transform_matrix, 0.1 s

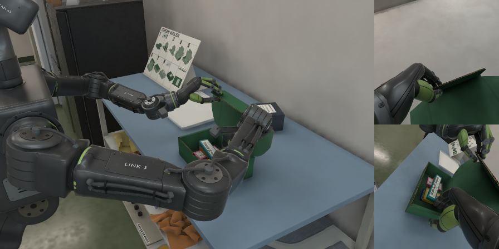R 554 -122 852, -1 2 -100, 21 98 1, 36, tips 15 20 125, 21 71 126, 4 71 125, -13 73 122, -28 72 110. L 612 47 995, 85 -40 -34, -38 -2 -92, 7, tips 14 -34 125, 21 -56 126, 4 -57 125, -13 -58 122, -28 -56 110. Base. Camera 70 -802 1437, 39 79 -48, 89 -46 -3
right matrix: -0.977 0.215 -0.014 0.554 0.215 0.977 0.016 -0.122 0.017 0.012 -1.000 0.852; gripper: 0.036; thumb: 0.015 0.020 0.125; index: 0.021 0.071 0.126; middle: 0.004 0.071 0.125; ring: -0.013 0.073 0.122; little: -0.028 0.072 0.110
left matrix: -0.366 -0.381 0.849 0.612 -0.915 -0.017 -0.402 0.047 0.168 -0.924 -0.343 0.995; gripper: 0.007; thumb: 0.014 -0.034 0.125; index: 0.021 -0.056 0.126; middle: 0.004 -0.057 0.125; ring: -0.013 -0.058 0.122; little: -0.028 -0.056 0.110
base: 0.000 0.000 0.000

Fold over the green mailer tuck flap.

right matrix: -0.945 0.323 -0.056 0.552 0.319 0.944 0.081 -0.137 0.079 0.058 -0.995 0.879; gripper: 0.047; thumb: 0.015 0.015 0.125; index: 0.021 0.077 0.125; middle: 0.004 0.078 0.125; ring: -0.013 0.078 0.121; little: -0.028 0.080 0.109
left matrix: -0.353 -0.516 0.780 0.590 -0.897 -0.050 -0.439 0.075 0.266 -0.855 -0.445 1.005; gripper: 0.047; thumb: 0.015 -0.015 0.124; index: 0.021 -0.078 0.125; middle: 0.004 -0.079 0.125; ring: -0.013 -0.081 0.122; little: -0.027 -0.082 0.109
